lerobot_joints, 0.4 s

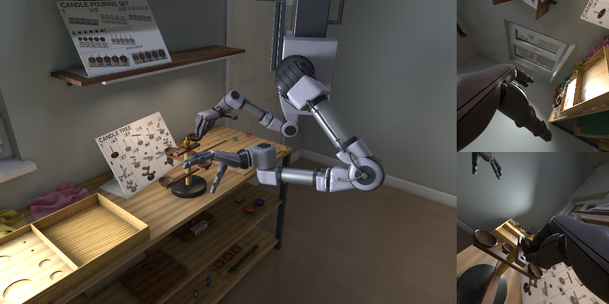R joints -8 9 129 63 -68 -51, 429 -111 248, 36 46 -81, 39 71 58, 0, tips 14 38 125, 21 51 125, 5 51 126, -12 43 55, -28 41 51. L joints -51 28 135 -74 -40 68, 314 365 310, 59 53 -61, -77 13 -62, 96, tips 15 12 123, 26 -105 124, 5 -106 125, -16 -106 122, -40 -102 103. Torso joints 561. Base. Camera 86 1252 851, 14 -89 -44, -99 -16 1
{"right_j1.pos": -8.4, "right_j2.pos": 8.5, "right_j3.pos": 128.8, "right_j4.pos": 62.6, "right_j5.pos": -67.9, "right_j6.pos": -51.1, "right_grip.pos": 0, "right_thumb_x.pos": 14.5, "right_thumb_y.pos": 38.4, "right_thumb_z.pos": 124.5, "right_index_x.pos": 20.7, "right_index_y.pos": 50.9, "right_index_z.pos": 125.2, "right_middle_x.pos": 5.0, "right_middle_y.pos": 50.7, "right_middle_z.pos": 125.8, "right_ring_x.pos": -11.8, "right_ring_y.pos": 42.6, "right_ring_z.pos": 55.4, "right_little_x.pos": -27.8, "right_little_y.pos": 40.6, "right_little_z.pos": 50.5, "left_j1.pos": -51.4, "left_j2.pos": 27.9, "left_j3.pos": 134.6, "left_j4.pos": -74.4, "left_j5.pos": -39.6, "left_j6.pos": 68.1, "left_grip.pos": 100, "left_thumb_x.pos": 15.0, "left_thumb_y.pos": 12.0, "left_thumb_z.pos": 123.1, "left_index_x.pos": 25.9, "left_index_y.pos": -105.4, "left_index_z.pos": 124.4, "left_middle_x.pos": 5.0, "left_middle_y.pos": -106.2, "left_middle_z.pos": 125.3, "left_ring_x.pos": -16.1, "left_ring_y.pos": -106.4, "left_ring_z.pos": 121.7, "left_little_x.pos": -39.7, "left_little_y.pos": -102.0, "left_little_z.pos": 103.2, "t1.pos": 560.7, "forward.pos": 0.0, "left.pos": 0.0, "turn_left.pos": 0.0}

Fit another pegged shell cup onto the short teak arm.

{"right_j1.pos": -9.3, "right_j2.pos": 9.8, "right_j3.pos": 126.9, "right_j4.pos": 64.8, "right_j5.pos": -65.7, "right_j6.pos": -53.2, "right_grip.pos": 0, "right_thumb_x.pos": 19.6, "right_thumb_y.pos": 71.0, "right_thumb_z.pos": 108.0, "right_index_x.pos": 19.8, "right_index_y.pos": 33.3, "right_index_z.pos": 116.6, "right_middle_x.pos": 5.0, "right_middle_y.pos": 36.5, "right_middle_z.pos": 117.3, "right_ring_x.pos": -11.6, "right_ring_y.pos": 42.2, "right_ring_z.pos": 55.6, "right_little_x.pos": -27.5, "right_little_y.pos": 40.2, "right_little_z.pos": 50.7, "left_j1.pos": -51.4, "left_j2.pos": 27.8, "left_j3.pos": 134.6, "left_j4.pos": -74.5, "left_j5.pos": -39.5, "left_j6.pos": 68.1, "left_grip.pos": 100, "left_thumb_x.pos": 15.0, "left_thumb_y.pos": 11.9, "left_thumb_z.pos": 123.1, "left_index_x.pos": 25.9, "left_index_y.pos": -105.4, "left_index_z.pos": 124.4, "left_middle_x.pos": 5.0, "left_middle_y.pos": -106.2, "left_middle_z.pos": 125.3, "left_ring_x.pos": -16.1, "left_ring_y.pos": -106.3, "left_ring_z.pos": 121.7, "left_little_x.pos": -39.7, "left_little_y.pos": -102.0, "left_little_z.pos": 103.2, "t1.pos": 560.7, "forward.pos": -0.1, "left.pos": 0.2, "turn_left.pos": 0.0}
